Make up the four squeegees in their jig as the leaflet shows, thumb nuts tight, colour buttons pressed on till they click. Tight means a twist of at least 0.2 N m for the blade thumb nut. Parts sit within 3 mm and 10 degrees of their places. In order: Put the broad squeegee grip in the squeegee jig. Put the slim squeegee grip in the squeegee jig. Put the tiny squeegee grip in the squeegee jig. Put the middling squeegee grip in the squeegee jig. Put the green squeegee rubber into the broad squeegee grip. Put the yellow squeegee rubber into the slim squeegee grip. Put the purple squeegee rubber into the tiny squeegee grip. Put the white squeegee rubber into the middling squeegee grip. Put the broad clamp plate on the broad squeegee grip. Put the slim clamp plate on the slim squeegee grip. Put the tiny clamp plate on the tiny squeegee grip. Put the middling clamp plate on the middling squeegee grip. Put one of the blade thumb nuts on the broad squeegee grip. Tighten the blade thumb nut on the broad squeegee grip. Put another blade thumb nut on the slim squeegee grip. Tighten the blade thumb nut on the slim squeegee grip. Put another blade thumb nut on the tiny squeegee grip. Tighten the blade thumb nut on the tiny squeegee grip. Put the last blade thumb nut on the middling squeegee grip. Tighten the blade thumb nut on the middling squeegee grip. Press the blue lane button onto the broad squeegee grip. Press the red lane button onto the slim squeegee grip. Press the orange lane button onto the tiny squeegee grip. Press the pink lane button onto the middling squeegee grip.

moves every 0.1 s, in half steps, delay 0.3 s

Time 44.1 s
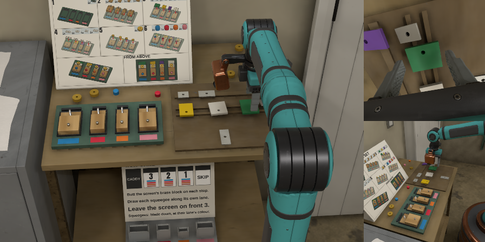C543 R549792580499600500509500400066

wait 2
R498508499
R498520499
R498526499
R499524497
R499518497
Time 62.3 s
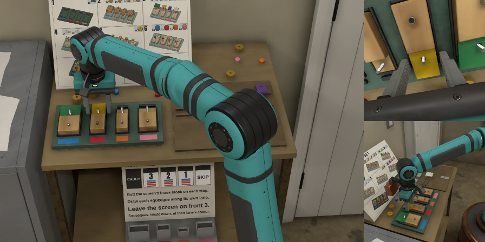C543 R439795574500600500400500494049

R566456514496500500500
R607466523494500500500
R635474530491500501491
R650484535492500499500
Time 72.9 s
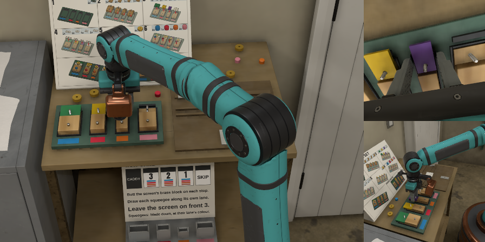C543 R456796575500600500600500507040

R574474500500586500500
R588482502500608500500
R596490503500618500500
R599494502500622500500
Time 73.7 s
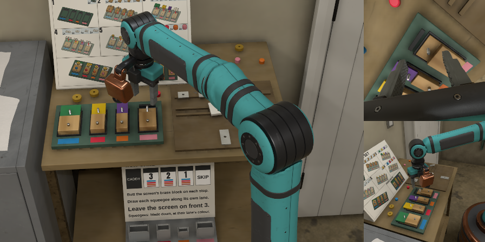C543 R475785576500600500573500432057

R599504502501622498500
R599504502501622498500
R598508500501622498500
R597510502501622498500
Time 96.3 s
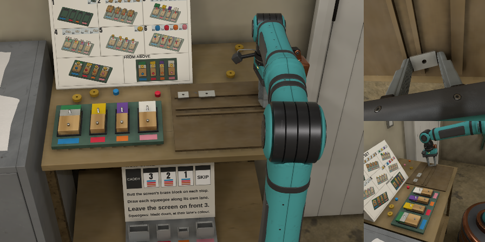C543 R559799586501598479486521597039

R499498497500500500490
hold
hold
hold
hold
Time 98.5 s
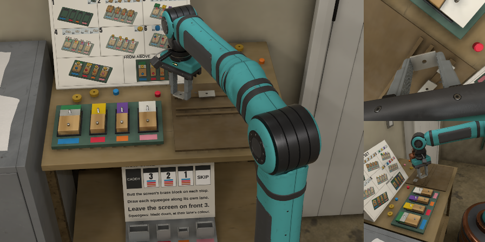C543 R498785579500599489422507562039

R345500481508446506500
R347506482510446506500
R351512483508448506500
R374520486508456506500
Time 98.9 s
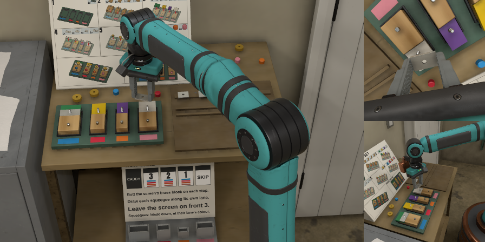C543 R468785575499600494404500529039

R407526489505468504500
R448520494503482503500
R480510496501492503500
hold
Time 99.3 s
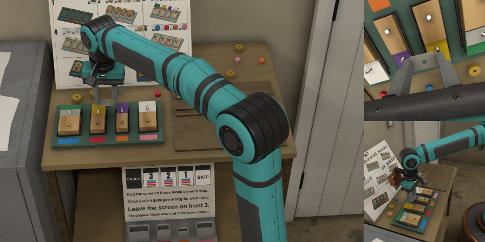C543 R443787573498600499400498499039

R503498499
hold
hold
hold
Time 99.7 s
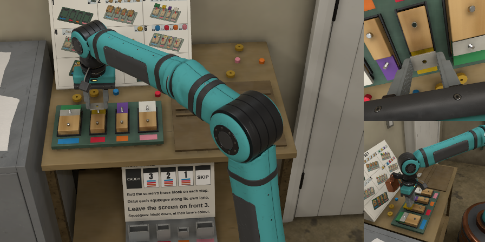C543 R438790572496600500400496494039

R504498502
hold
hold
R504496500
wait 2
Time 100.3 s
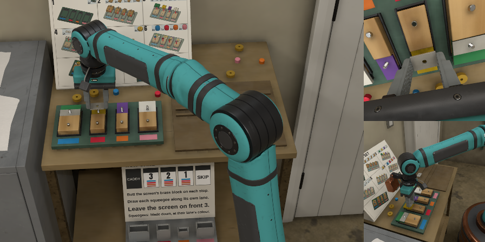C543 R439790572496600500400496494039

hold
R503500499
R503504497
R503508497
R503510499
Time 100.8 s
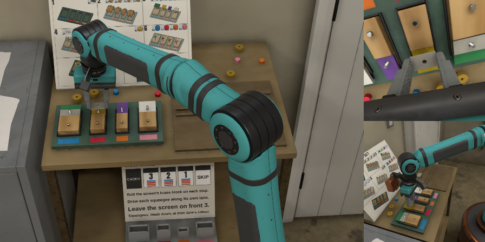C543 R439790572496600500400496494039

R503514499
R503518499
R503516499
R503512499
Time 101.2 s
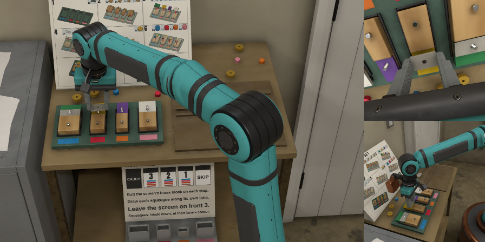C543 R439791572496600500400496494039

R503506499
hold
hold
R503498499498500499515
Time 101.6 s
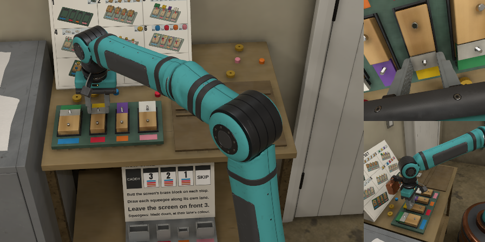C543 R439794572496600500400496494039

R503498499498500499509
hold
hold
hold
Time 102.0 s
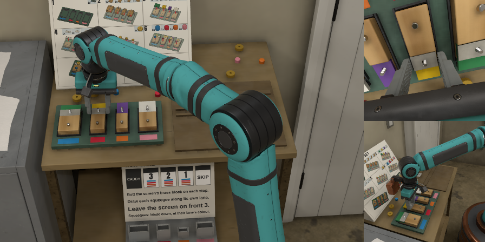C543 R439795572496600499400496494052

hold
R503474499
R508452501
R537442511
R573456522
R606474536501500498500
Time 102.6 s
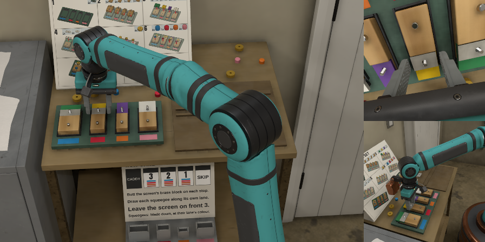C543 R439794572497600499400497494048

R626486542501500498492
R633496545502500496500
R637502545
R637506545
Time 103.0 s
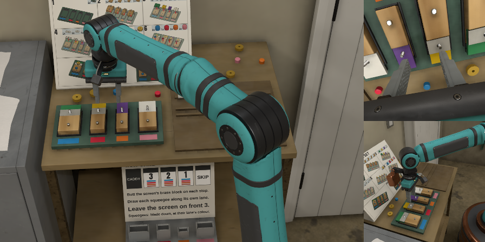C543 R446787575497600499400496494048

R637512546502500496500
R635518546
R629520543
R609526535502500496500
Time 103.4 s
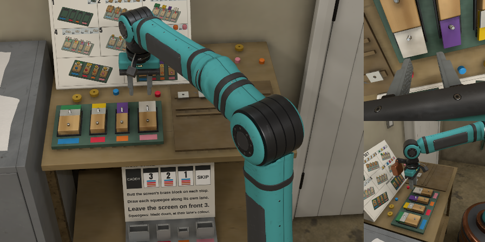C543 R472786584498600499400498494040

R582528526
R546522515
R522510505
hold
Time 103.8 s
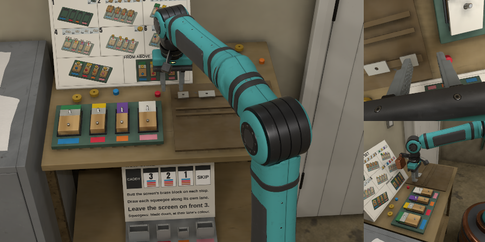C543 R494790591499600499400499494040

hold
hold
hold
hold
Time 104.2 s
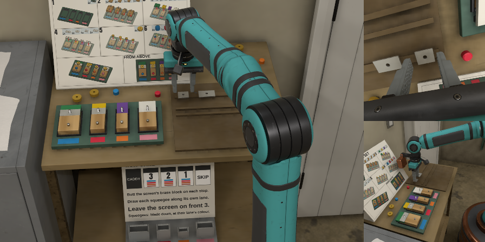C543 R500793594500600500400500494040

R498498499
hold
hold
R499498497
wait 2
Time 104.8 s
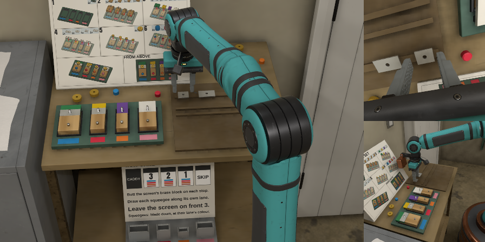C543 R500793594500600500400500494040

R501508498
R501520498
R501524498
R501520498
R501512498
R502510496
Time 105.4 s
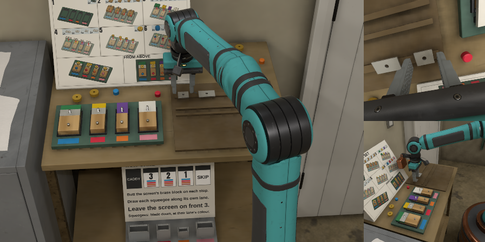C543 R500795593500600500400500494040

hold
hold
hold
R500498500500500500460
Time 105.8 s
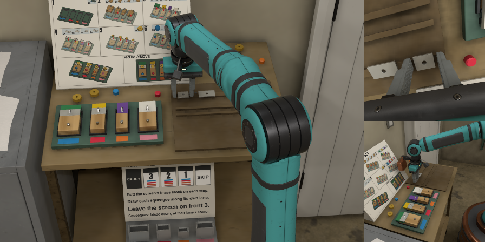C543 R500798593500600500400500494040

hold
hold
hold
hold
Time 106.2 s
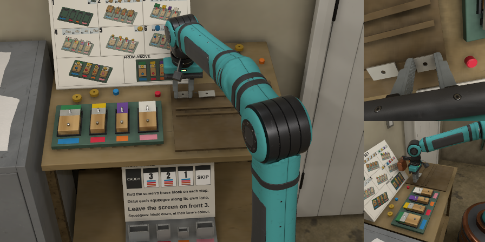C543 R500798593500600500400500494031

hold
R501492498
R497486497
R479472487
R456462475
R422458459
R396460448
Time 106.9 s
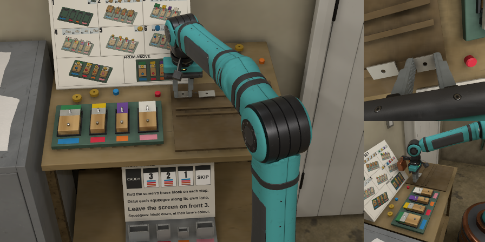C543 R500798593500600500400500494031

R379466441
R374472439
R372482438
R376490439
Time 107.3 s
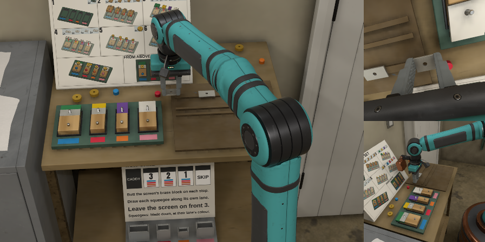C543 R488791588500600500400500494031

R396502448
R421510460
R455512477
hold
